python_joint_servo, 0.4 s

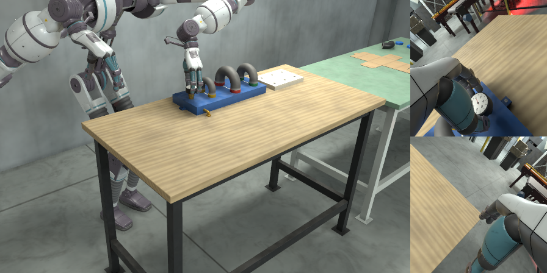R joints 1 62 53 132 74 -92 19, 461 -518 1131, 0 0 -100, 100 0 0, 119, tips 21 -14 152, 30 130 154, 6 130 155. L joints 118 40 -113 141 38 -64 82, 480 -14 947, -1 -2 -100, -83 56 -1, 55, tips 22 -20 153, 33 -96 155, 9 -96 155. Torso joints 472. Base. Camera 1452 -1443 1640, -47 74 -48, 84 54 2
right.servo_j([0.024, 1.088, 0.928, 2.307, 1.286, -1.613, 0.325])
right.gripper.move(0.119)
right.move_thumb(0.021, -0.014, 0.152)
right.move_index(0.030, 0.130, 0.154)
right.move_middle(0.006, 0.130, 0.155)
left.servo_j([2.066, 0.697, -1.976, 2.456, 0.661, -1.110, 1.439])
left.gripper.move(0.055)
left.move_thumb(0.022, -0.020, 0.153)
left.move_index(0.033, -0.096, 0.155)
left.move_middle(0.009, -0.096, 0.155)
torso.move(0.472)
base.move(0.000, 0.000, 0.000)

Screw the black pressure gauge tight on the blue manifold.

right.servo_j([0.025, 1.087, 0.929, 2.307, 1.287, -1.614, 0.325])
left.servo_j([1.952, 0.460, -1.850, 2.426, 0.801, -1.787, 2.210])
left.move_thumb(0.022, -0.021, 0.153)
left.move_middle(0.009, -0.095, 0.155)
